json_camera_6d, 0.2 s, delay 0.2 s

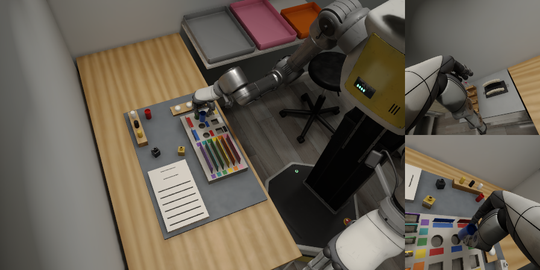R -2 -88 1306, -4 57 82, -99 -15 6, 13, tips 15 28 134, 17 66 136, 7 49 67, -12 46 60. L 232 225 574, 0 57 82, 81 -48 34, 104, tips 9 10 133, 25 -112 135, 7 -113 135, -11 -113 131. Base. Camera 1156, 0 -57 -82
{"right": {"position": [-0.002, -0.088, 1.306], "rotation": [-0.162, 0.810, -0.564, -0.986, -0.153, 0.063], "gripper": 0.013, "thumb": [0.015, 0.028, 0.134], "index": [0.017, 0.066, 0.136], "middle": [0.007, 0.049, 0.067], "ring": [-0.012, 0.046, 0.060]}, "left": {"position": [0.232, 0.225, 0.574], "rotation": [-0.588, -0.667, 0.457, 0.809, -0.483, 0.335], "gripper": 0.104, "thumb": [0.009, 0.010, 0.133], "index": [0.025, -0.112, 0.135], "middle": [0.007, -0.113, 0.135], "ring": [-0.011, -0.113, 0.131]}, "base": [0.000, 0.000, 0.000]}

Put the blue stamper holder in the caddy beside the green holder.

{"right": {"position": [-0.003, -0.073, 1.335], "rotation": [-0.170, 0.811, -0.559, -0.985, -0.163, 0.063], "gripper": 0.000, "thumb": [0.016, 0.044, 0.130], "index": [0.019, 0.052, 0.131], "middle": [0.007, 0.048, 0.068], "ring": [-0.012, 0.046, 0.060]}, "left": {"position": [0.232, 0.225, 0.574], "rotation": [-0.588, -0.667, 0.457, 0.809, -0.483, 0.335], "gripper": 0.104, "thumb": [0.009, 0.010, 0.133], "index": [0.025, -0.112, 0.135], "middle": [0.007, -0.113, 0.135], "ring": [-0.011, -0.113, 0.131]}, "base": [0.000, 0.000, 0.000]}
